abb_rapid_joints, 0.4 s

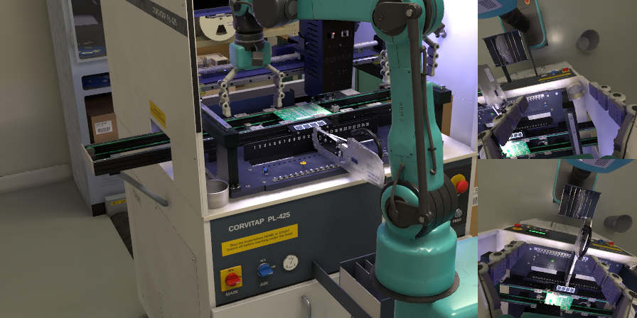R joints -8 3 94 0 90 8, 472 -112 1164, 0 0 -100, 0 100 0, 116. L joints 16 8 95 0 90 -16, 486 312 1154, 0 0 -100, 0 100 0, 116. Torso joints 142. Camera -917 921 1692, 85 -34 -40, -39 -92 -5
T_ROB_R: MoveAbsJ [-8.5,3.0,93.5,0.0,90.0,8.5], vmax, fine, tool0;
T_ROB_R: g_MoveTo 116.0;
T_ROB_L: MoveAbsJ [16.3,7.7,94.9,0.0,90.0,-16.4], vmax, fine, tool0;
T_ROB_L: g_MoveTo 116.0;
Set_torso [141.7];

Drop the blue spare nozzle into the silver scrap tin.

T_ROB_R: MoveAbsJ [-8.5,2.9,92.4,0.0,90.0,8.5], vmax, fine, tool0;
T_ROB_L: MoveAbsJ [16.3,7.6,93.8,0.0,90.0,-16.4], vmax, fine, tool0;
Set_torso [101.9];
